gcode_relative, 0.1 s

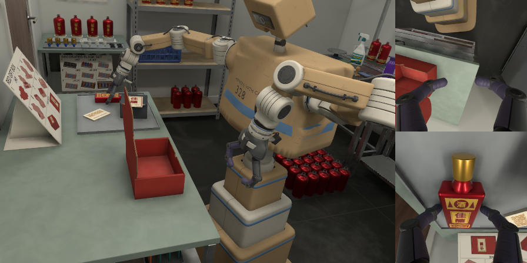R 381 -709 21, 45 -14 -88, 31 95 0, 75, tips 0 -46 146, 0 46 146. L 338 233 167, 13 -21 -97, 3 98 -21, 48, tips 0 33 130, 0 -32 131. Base. Camera 860 771 685, -51 -72 -47, -84 53 10

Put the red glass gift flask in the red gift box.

T1 G91 G1 X0.0 Y0.0 Z0.0 A0.0 B0.0 C0.0 S75.5
T2 G91 G1 X0.0 Y0.0 Z0.0 A0.0 B0.0 C0.0 S47.9
